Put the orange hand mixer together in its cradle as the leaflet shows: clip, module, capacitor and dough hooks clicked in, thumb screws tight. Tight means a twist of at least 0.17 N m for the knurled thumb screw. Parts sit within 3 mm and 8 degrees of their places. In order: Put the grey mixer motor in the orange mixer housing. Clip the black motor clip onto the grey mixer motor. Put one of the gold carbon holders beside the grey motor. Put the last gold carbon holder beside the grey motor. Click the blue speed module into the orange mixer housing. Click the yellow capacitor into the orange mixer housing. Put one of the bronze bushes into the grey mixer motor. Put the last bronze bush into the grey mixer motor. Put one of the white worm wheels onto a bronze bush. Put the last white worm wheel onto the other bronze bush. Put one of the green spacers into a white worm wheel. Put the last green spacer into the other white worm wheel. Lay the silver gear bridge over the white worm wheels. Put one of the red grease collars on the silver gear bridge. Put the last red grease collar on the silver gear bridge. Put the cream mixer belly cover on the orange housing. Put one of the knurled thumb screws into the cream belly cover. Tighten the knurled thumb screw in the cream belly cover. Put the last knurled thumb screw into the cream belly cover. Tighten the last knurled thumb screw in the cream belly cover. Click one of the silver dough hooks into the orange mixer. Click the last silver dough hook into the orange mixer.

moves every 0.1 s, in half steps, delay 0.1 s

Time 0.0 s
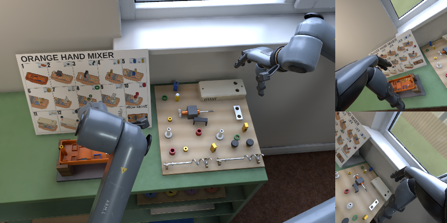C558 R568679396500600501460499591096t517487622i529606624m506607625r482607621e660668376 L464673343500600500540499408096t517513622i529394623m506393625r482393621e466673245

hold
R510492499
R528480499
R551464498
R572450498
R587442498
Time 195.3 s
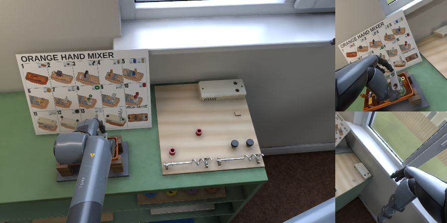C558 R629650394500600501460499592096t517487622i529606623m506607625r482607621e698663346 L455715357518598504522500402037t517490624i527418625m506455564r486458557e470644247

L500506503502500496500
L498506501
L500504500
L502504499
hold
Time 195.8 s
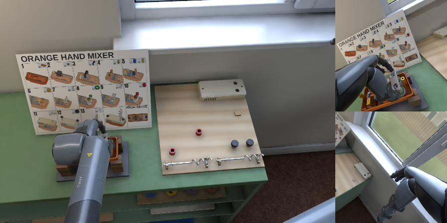C558 R629650394500600501460499592096t517487622i529606623m506607625r482607621e698663346 L455716358521598504522500402037t517490624i527418625m506455564r486458557e470644248

L502502499
L503502500
L506502500
hold
hold
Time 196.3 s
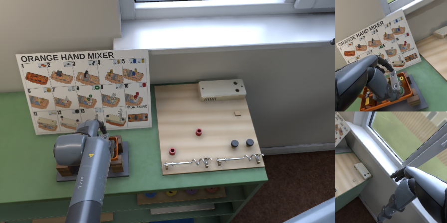C558 R629650394500600501460499592096t517487622i529606623m506607625r482607621e698663346 L456717358521598504522500402037t517490624i527418625m506455564r486458557e470644248

L502500499500500506500
L503500500499500511500
L503500500499500514500
L503500500498500515500
L503500500499500517500
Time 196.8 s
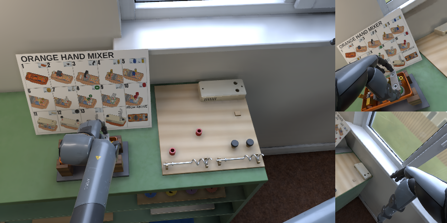C558 R629650394500600501460499592096t517487622i529606623m506607625r482607621e698663346 L456717358514599504522501402037t517490624i527418625m506455564r486458557e470644247

L503502500499500517500
L503504500501500513500
L502506499500500506500
L500508500
L498510501
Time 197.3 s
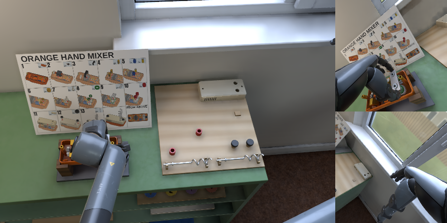C558 R629650394500600501460499592096t517487622i529606623m506607625r482607621e698663346 L456718358502600503522502402037t517490624i527418625m506455564r486458557e470645246

L500510500
L500510500
L500510500
L499508498
L500508500
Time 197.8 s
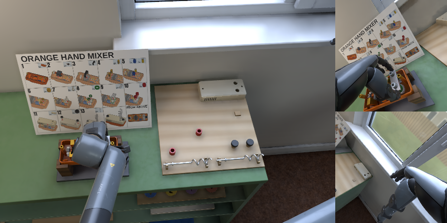C558 R629650394500600501460499592096t517487622i529606623m506607625r482607621e698663346 L456720358502600503522502402037t517490624i527418625m506455564r486458557e470645247

L500508500
L500508500
L500510500
L500508500
hold
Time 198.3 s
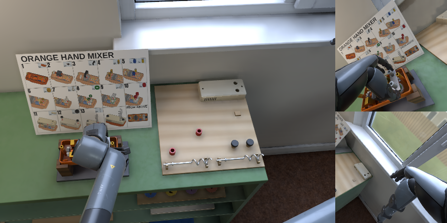C558 R629650394500600501460499592096t517487622i529606623m506607625r482607621e698663346 L456723358502600503522502402037t517490624i527418625m506455564r486458557e470645248

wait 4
Lt501494500i499506500
Lt499500500i500501500
Lt500501500i500499500
Lt500502500i500499500
Li500498500
Lt500503500i500497500
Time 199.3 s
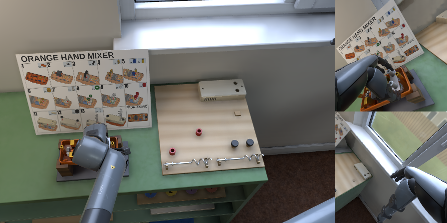C558 R629650394500600501460499592096t517487622i529606623m506607625r482607621e698663346 L456723358502600503522502402041t516493624i527416625m506455564r486458557e470645248

Lt501507500i501493500m500501504r500501504
Lt501506500m500500506r500501505
Lt500504500m500500506r500501505
Lm500500506r500501505
L500492500m500501505r500501505
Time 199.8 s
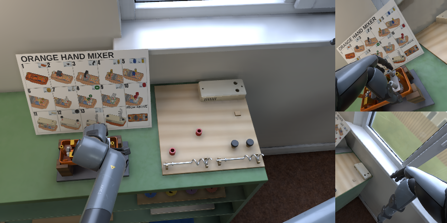C558 R629650394500600501460499592096t517487622i529606623m506607625r482607621e698663346 L456723358502600503522502402051t517499624i528409625m506455570r487459562e470645248

L502478499
L510468499m500500502
L525466502
L532472503
L534484505
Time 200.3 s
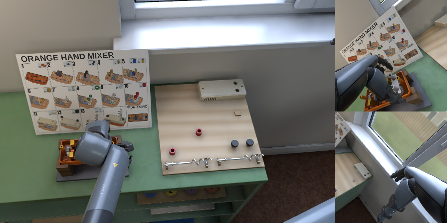C558 R629650394500600501460499592096t517487622i529606623m506607625r482607621e698663346 L459717358502600503522502402051t517500624i528409625m506456575r487460566e470645246

L525492504
hold
L503500500500500500500
hold
hold
Li500499500m500500501
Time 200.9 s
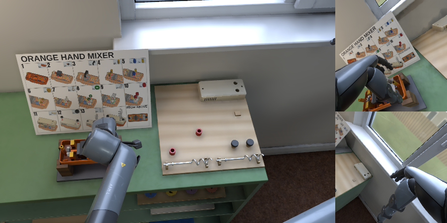C558 R629650394500600501460499592096t517487622i529606623m506607625r482607621e698663346 L463715358502600503522502402051t517500624i528409625m506456575r487460566e470645245

Lt500503500i500495500m500499512
Lt500508500i501491500m500485535
Lt500511499i501488499m500463545
Lt500510498i501491498m500443535
Lm500458516
Lm500473501
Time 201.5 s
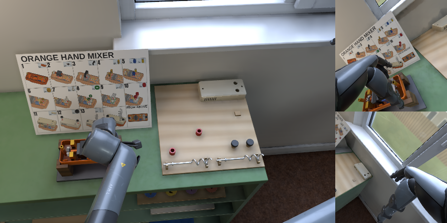C558 R629650394500600501460499592096t517487622i529606623m506607625r482607621e698663346 L463715358502600503522502402085t516510623i529396624m506422623r487460566e470645245

Lm500488499
Lm500493499
L506498500500502500500t500495502i500504501m500507500
L517498501500506500500t500489502i499510501m500511500
L538504504500514500500t500488502i499510500m500511500e501492507
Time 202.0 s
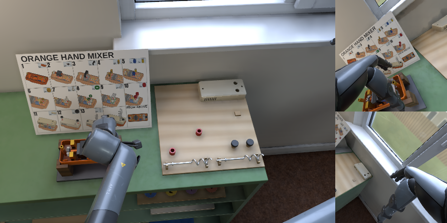C558 R629650394500600501460499592096t517487622i529606623m506607625r482607621e698663346 L464715359502600503521502402096t516512622i529398625m506396625r487460566e470645245

L560516508501522502500t500489501i499507499m500511500
L579524511501528502500i499506499m500512500
L589532510500530503500i499509500m500512500
L591532513501532502500t500496499i499510500m500512500
L593534512500534500500t500493499i499510500m500512500
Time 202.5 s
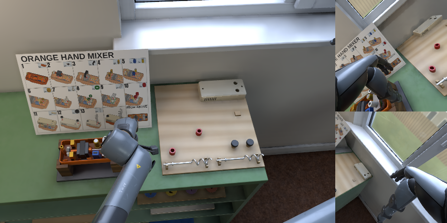C558 R629650394500600501460499592096t517487622i529606623m506607625r482607621e698663346 L481720361501600503501503400067t517497624i527413625m506415625r487460566e470643250

L590534511500532500500t500492499i499510499m500506499
L584532511501530502500t500491500i500505500m500506500e497496548
L575530509503528500500t500489500i499506500e498496547
L565526507502524499500t500489500m500503500
L549528505502518499500t500498499m500502499
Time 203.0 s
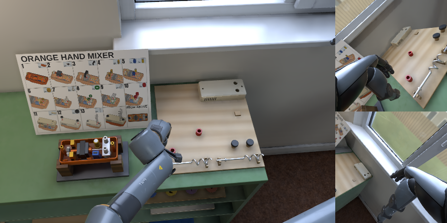C558 R629650394500600501460499592096t517487622i529606623m506607625r482607621e698663346 L504728364501600503472503404042t517486624i526426625m506428625r487460566e469643262

L532526503t500499500
L518520503500504500500i500501500
L506508500t501494499i500503499m500502500
Lt500498500i500500499m500499501
Lt500497500i500501500m500500501
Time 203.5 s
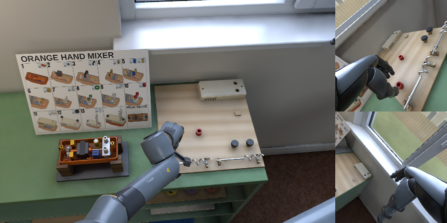C558 R629650394500600501460499592096t517487622i529606623m506607625r482607621e698663346 L512734365501600503463503407033t517480623i526430625m506430624r487460566e468645268

Li500498500m500499500
Lt500499500
Li500499500
hold
L500500500
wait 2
L500518500
L500534500
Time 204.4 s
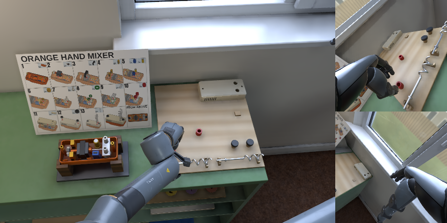C558 R629650394500600501460499592096t517487622i529606623m506607625r482607621e698663346 L512734364501600504464504407032t517477623i526429624m506429624r487460566e468645268

L497538500
L498532501502500499500
L500528500
L502524499
L502514499
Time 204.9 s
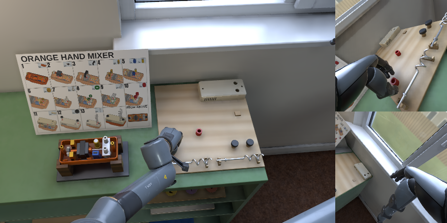C558 R629650394500600501460499592096t517487622i529606623m506607625r482607621e698663346 L512743364502600504464504407032t517477623i526429624m506429624r487460566e467651270

L500506500
hold
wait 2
Lt500495500i500505500m500505500
Lt500489500i499510500m500511500
Lt500494500i499506500m500505500
